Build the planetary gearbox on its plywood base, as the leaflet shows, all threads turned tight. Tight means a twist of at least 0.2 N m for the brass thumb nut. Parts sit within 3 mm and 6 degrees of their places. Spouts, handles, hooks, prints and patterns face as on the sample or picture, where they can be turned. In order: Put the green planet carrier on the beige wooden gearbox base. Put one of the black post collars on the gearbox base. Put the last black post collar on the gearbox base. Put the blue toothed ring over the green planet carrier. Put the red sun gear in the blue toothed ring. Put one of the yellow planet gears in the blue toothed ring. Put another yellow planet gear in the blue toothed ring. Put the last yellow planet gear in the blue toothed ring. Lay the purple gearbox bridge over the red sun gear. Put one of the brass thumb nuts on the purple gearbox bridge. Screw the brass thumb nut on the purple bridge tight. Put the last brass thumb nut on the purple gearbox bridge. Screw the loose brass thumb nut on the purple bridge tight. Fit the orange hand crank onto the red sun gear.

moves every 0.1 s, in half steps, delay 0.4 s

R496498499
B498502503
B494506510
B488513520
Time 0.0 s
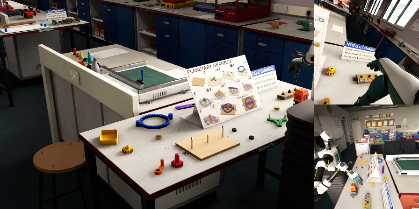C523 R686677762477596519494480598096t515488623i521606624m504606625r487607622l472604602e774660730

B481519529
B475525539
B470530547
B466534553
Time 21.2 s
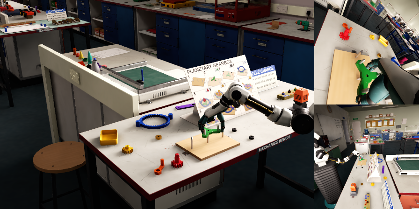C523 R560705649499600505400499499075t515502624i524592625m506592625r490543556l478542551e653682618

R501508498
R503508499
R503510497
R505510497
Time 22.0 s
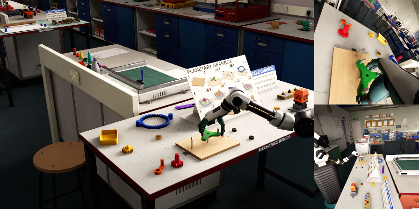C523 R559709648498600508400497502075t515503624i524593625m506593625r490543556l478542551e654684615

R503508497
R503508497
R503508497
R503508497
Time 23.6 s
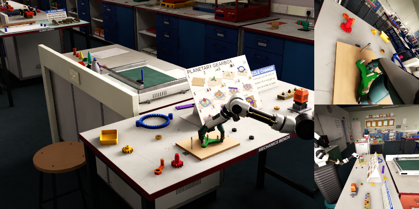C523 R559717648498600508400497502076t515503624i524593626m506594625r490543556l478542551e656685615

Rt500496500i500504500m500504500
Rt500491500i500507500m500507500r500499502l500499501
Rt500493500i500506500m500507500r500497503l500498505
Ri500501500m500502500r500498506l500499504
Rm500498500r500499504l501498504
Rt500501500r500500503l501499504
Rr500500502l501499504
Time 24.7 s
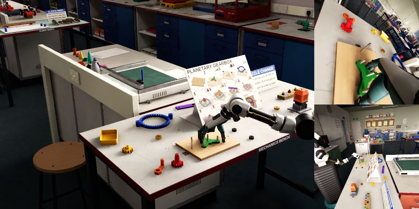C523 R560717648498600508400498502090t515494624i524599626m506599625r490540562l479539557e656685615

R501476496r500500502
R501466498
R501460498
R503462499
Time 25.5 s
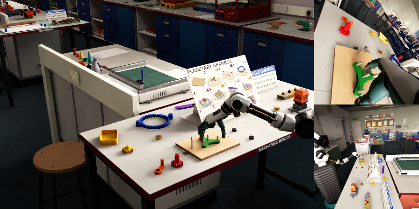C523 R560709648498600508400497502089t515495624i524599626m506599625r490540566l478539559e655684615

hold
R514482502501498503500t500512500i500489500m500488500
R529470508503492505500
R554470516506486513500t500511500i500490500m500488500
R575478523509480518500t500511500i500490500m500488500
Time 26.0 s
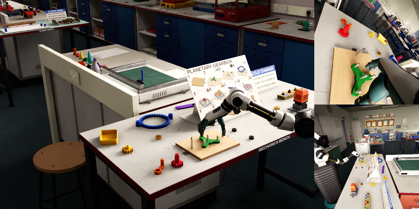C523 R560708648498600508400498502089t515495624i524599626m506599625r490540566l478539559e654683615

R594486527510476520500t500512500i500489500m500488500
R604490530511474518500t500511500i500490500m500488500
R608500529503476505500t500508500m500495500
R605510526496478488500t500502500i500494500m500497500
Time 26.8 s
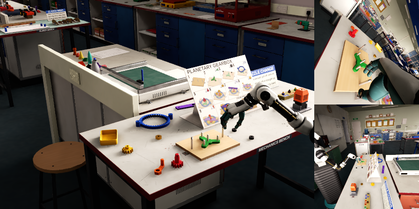C523 R590703658482598512404485476040t515520625i524575626m506574625r490540566l478539559e684699633

R541508511492494487500i500501500
R525506506494496492500
R512502502
hold
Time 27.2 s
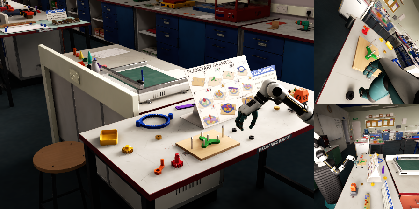C523 R605707661495600504405496468037t515521624i524572625m506572625r490540566l478539559e698696649

R501496498
hold
R501500498
R501516498
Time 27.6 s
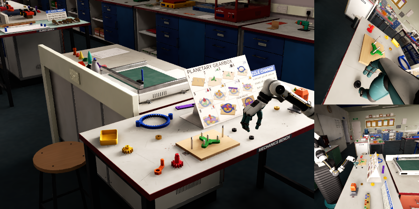C523 R610709663500600500406500466037t515521624i524572625m506572625r490540566l478539559e701694653

R501534498
R499544497
R499544497
R501534498
R501522498
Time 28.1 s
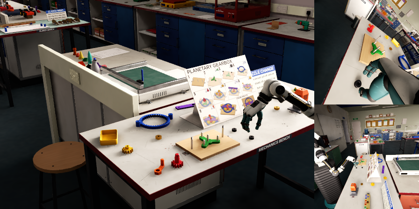C523 R610712663500600500406500466037t515521624i524573625m506572625r490540566l478539559e702695652

R501510498
hold
hold
Rt500506500i500494500m500494500
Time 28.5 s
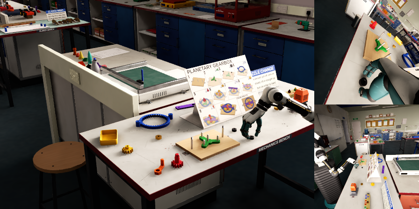C523 R610721663500600500406500466037t515521624i524573625m506572625r490540566l478539559e703697649

Rt500512500i500488500m500488500
Ri500488500m500488500
Rt500512500i500495500m500494500
Rt500506500i500496500m500496500
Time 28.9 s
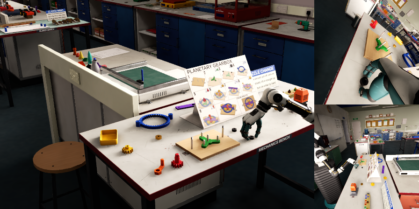C523 R610721663500600500406500466033t515522625i524570625m506569625r490540566l478539559e703697649

Rt500505498i499498499m500498499
Rt501509497i499496499m500496498r500500498l500501498
Rt501514495i499495498m500495497r500500497l501500497
Rl501501497
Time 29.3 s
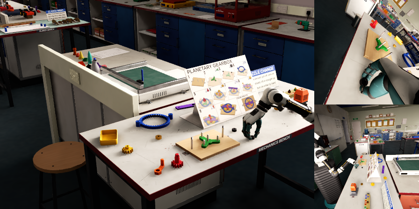C523 R610720663500600501406500466019t515528626i524562626m506561626r490540566l478539559e703697649

Ri499494498r500500497l501501497
Rt501513497m499495498r500500497
Rl500500498
Rr500500497l500500498
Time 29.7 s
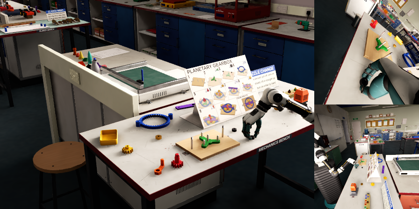C523 R610721663500600500406500466017t515529624i524561625m507560625r490540563l479539557e703697649

R499500497
R495482496r500501497l500501498
R486462498499500497500
R463444498
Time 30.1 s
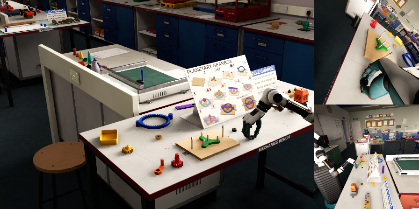C523 R610721663500600500406500466017t515529624i524561625m506560625r490540560l479540554e703697649

R439440499499500496500r499501498l500501498
R418438498499500496500
R408436499499500496500
R410444500t500512497r500502499
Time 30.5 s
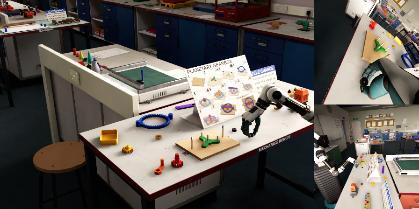C523 R606715663501600500406501466016t515529624i524561625m506560625r490541558l479541552e697696649

R418452498
R432468494501500503500
R443480494502500507500
R458492493502500507500
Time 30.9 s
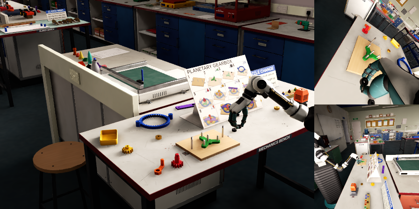C523 R588703663504600499406503466016t515529624i524561625m506560625r490542556l478542551e672688643

R472496495503500505500
R487498496
hold
hold
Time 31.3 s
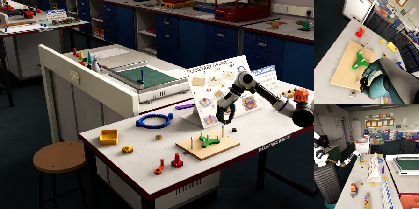C523 R576699663502600499406501466016t514529624i524561625m506560625r490543555l478542550e661681639

hold
R503498499
R503502497
R503506497
R501508496501500503500
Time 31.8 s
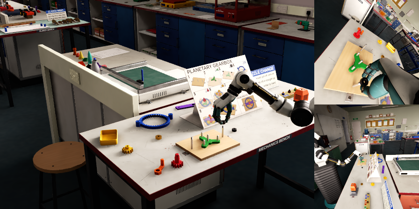C523 R574699663501600500406501466016t514529624i524561625m506560625r490543555l478542550e659680638

R501508496
R501508496
R503508499
R503508499
R503508499
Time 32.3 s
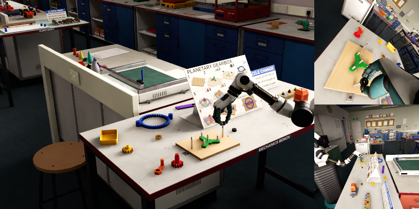C523 R574701663500600500406500466016t514529624i524561625m506560625r490543555l478542550e661682638

R501508496
R501508496
R501508496
R501508498
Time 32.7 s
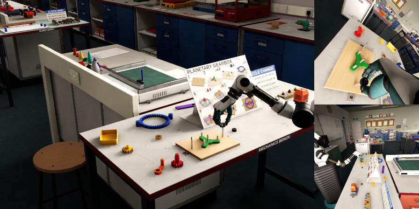C523 R574703663500600500406500466016t514529624i524561625m506560625r490543555l478542550e661682638

R501508498
R501508498
R503510497
R503510497
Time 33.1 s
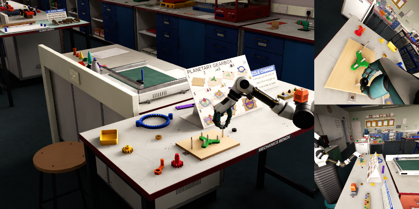C523 R574706663500600500406500466016t514529624i524561625m506560625r490543555l478542550e662683638

R501508498
R501508498
R501508496
R501508496
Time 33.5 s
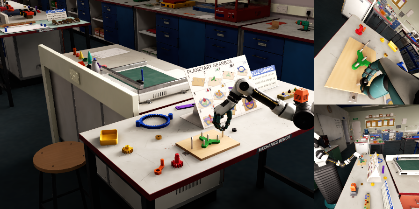C523 R574708663500600500406500466016t514529624i524561625m506560625r490543555l478542550e662684637

R501508498
R503508499
R503508499
R501508498
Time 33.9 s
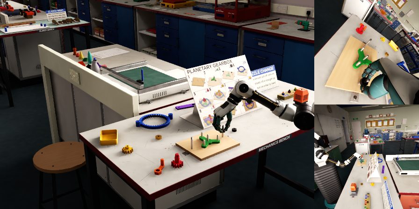C523 R574711663500600500406500466016t514529624i524561625m506560625r490543555l478542550e663684637

R501508498
R501510496
R501508496
R501508498
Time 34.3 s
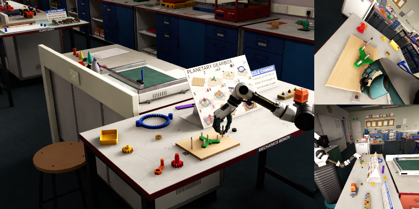C523 R574713663500600500406500466016t514529624i524561625m506560625r490543555l478542550e663685637

R501508498
R503506499
hold
hold
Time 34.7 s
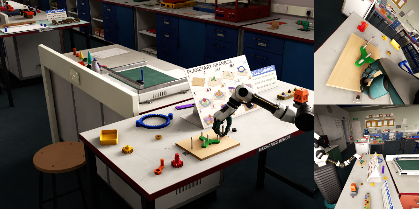C523 R574716663500600500406500466016t514529624i524561625m506560625r490543555l478542550e664685636

hold
Rt500506498i499497499m500498499
Rt500499500i500499500m500499500
Rt500498500i500502500m500502500
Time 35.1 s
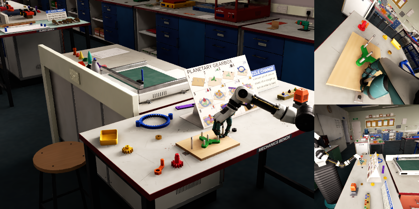C523 R574717663500600500406500466017t514529624i524561625m506560625r490543555l478542550e664686636

Rt500496500i500504500m500504500
Rt500493500i500509500m500510500r500499502l500499501
R501496496i500509500m500509500r500496503l501498505
Rt500497500i500506500r500499505l500498504
Ri500502500r500499504l501498504
Rt501501500r500500506l500499504
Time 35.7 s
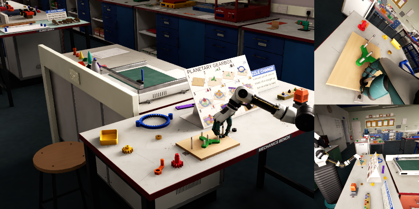C523 R574717663500600500406500466026t514525624i524565625m506565625r490543556l478542551e664686636

Rr500499505l501500504
Rm501500500r500500504
Rr500500502
Rl500500501
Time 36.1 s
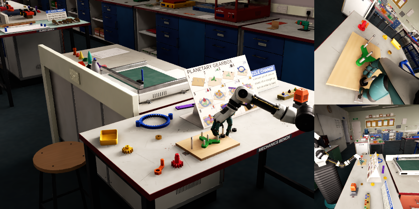C523 R574717663500600500406500466034t515522624i524571625m506571625r490540563l478539557e664686636

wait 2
R503478499t500499500i500501500m500502500
R503458499
R503436503503500505500
R506426508506500508500
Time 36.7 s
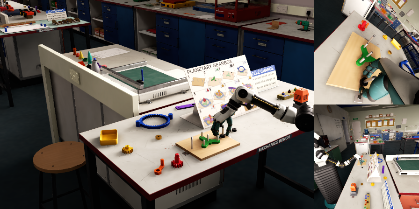C523 R574717663500600500406500466034t515522624i524571625m507571625r490540566l479539559e664686636

R516428522512500515500
R528442537516498520500
R546478551
R558506559504500501500
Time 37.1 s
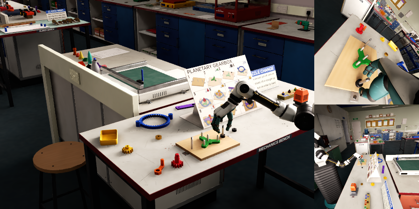C523 R574706664497600502406498466036t515522624i524572625m507573625r490540566l479539559e664685638

R557526557494502492500
R548532547489502488500
R538530538490500486500
R530526531491500489500
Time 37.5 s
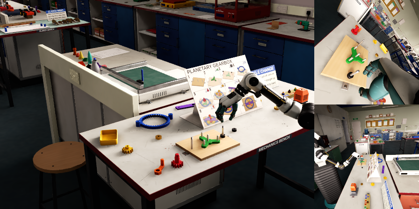C523 R582701674488599510407493465036t515522624i524572625m507573625r490540566l479539559e674687647

R521516520492500491500
R515510513494502494500
R509502505
hold
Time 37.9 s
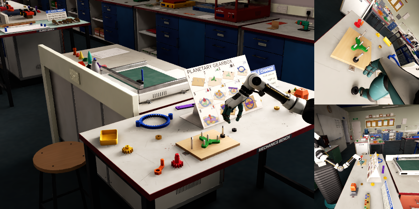C523 R591708683497600503406498466036t515522624i524572625m507573625r490540566l479539559e679685655

hold
hold
hold
R501516498
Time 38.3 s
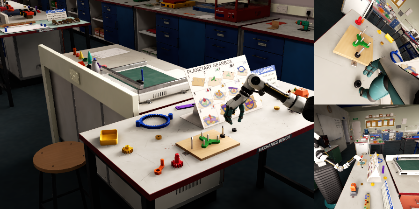C523 R593709685500600500406500467036t515522624i524572625m507573625r490540566l479539559e680684657

R501534498
R501546496
R501542498502498501500
R503534499
R503520499
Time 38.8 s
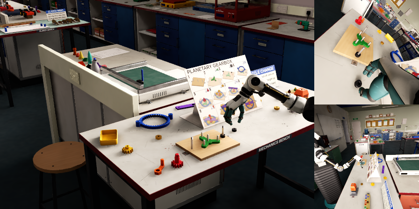C523 R593713685500600500406500467036t515522624i524572625m507573625r490540566l479539559e681685656

R501508496
hold
hold
hold
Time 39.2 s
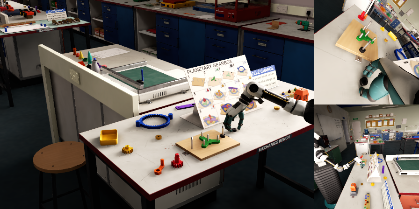C523 R593721685500600500406500466036t515521624i524572625m507573625r490540566l479539559e681686654

Rt500512500i500488500m500488500
hold
Rt500513500i500488500m500488500
Rt500506498i499498499m499499499
Rt501510497i499498499m499498499r500500498l500500498
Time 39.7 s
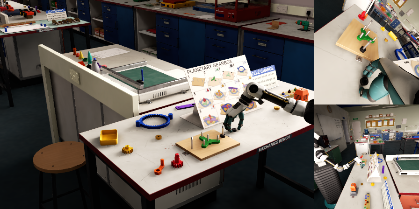C523 R593721685500600501406500466037t515521624i524572625m507573625r490540566l479539559e681686654

Rt501514496i499496498m499497498r500500497
Rt501513497l501500497
Rm500495498r500500497
Ri499495498r500500497l501501498
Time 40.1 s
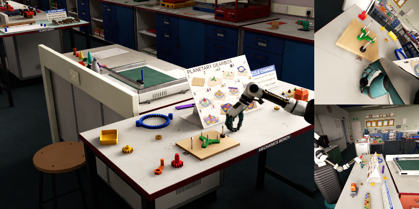C523 R593721685500600501406500466019t515528624i523562625m506562625r490540565l479539559e681686654

Rl501500498
Ri499495499r500500497l500500498
R503492497
R504474495r500501497l500500498
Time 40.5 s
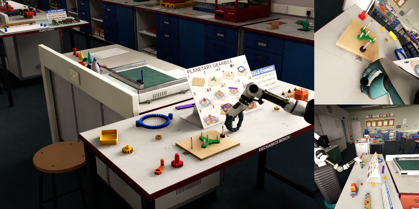C523 R593721685500600501406500466017t515530624i524561625m506562625r490540562l479539556e681686654

R516456489500492500500t501509498l500501498
R537446478500480500500t500507499i500496499m500496499
R555442468500470500500t500507498r499501499l500501499
R565440463500466500500t501509498l500501499
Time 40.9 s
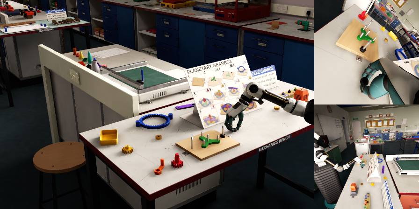C523 R593719685500600500406500466017t515530624i523561625m506562625r490540559l479540554e681686654

R568438459500462500500t501511497m500495498r499501499
R568434461500462500500i499495498r500501499l500501499
R563436464500464500500t501511497
R557440466500468500500r500501499
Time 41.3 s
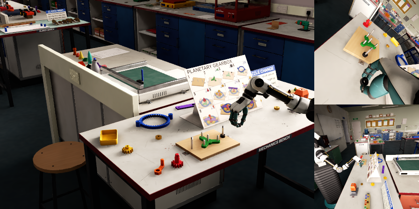C523 R602708679499600501414500449017t514530624i524561625m506562625r490541557l478541552e690685661

R550450470499472502500
R540458475498478499500
R527470482498484499500
hold
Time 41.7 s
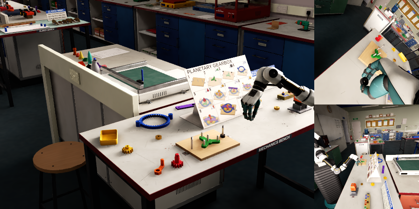C523 R614697673499600502427500431017t514530624i524561625m506562625r490542556l478542551e701679670

Rt501507498i499497499m500496498
hold
hold
Rt501508498
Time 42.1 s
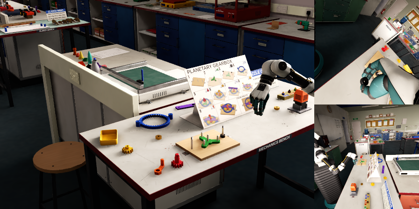C523 R621690669498600501438500422017t514530624i524561625m506562625r490543556l478542551e706673675

hold
B504497506
B510492518
B517487531
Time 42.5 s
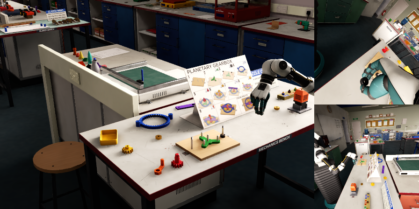C523 R621690669498600501438500422018t514529624i524561625m507562625r490543556l478542551e706673675

B524483542
R493502502 B531478553
B536474563
B540472569
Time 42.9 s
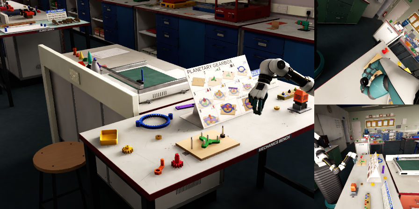C523 R612690668498600501443499418018t514529624i524561625m507562625r490543556l478542551e698673679

B543471574
B545470577
B546469579
B545470577
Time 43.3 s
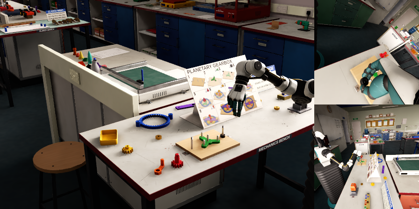C523 R584690664498600500457499410018t514529624i524561625m507562625r490543556l478542551e665673689

B542472573
R501496496 B539474567
B535475561
B528480550
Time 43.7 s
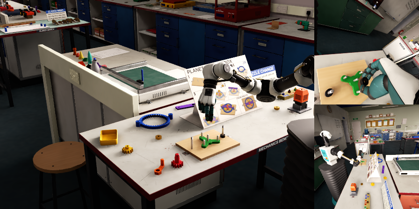C523 R548690651498600500479499402018t514529624i524561625m507562625r490543556l478542551e621673693

B522484540
B516489528
B508493515
hold
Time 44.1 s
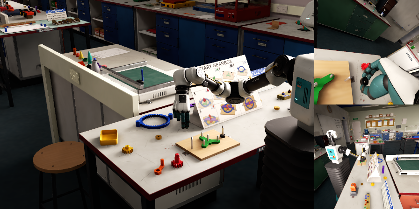C523 R520691632498600500498500400018t514529624i524561625m507562625r490543556l478542551e587673689

hold
hold
hold
hold
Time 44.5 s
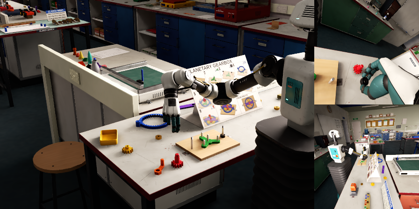C523 R515690628498600500502500400018t514529624i524561625m507562625r490543556l478542551e577673688

hold
hold
hold
hold
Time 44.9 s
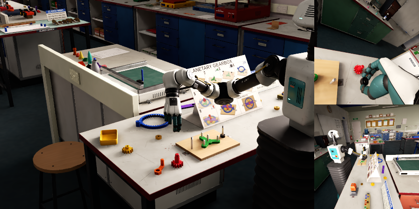C523 R516690629498600499502499400018t514529624i524561625m507562625r490543556l478542551e577673687

R514502502500494500500
R527508507500488500500
R540514513501480498500
R549518516501476498500
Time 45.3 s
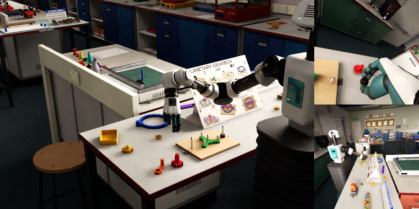C523 R515690629498600499502500400018t514529624i524561625m507562625r490543556l478542551e577673687

R554520516501474498500
R552518515501474498500
R544514513501478498500
R537512510501482498500
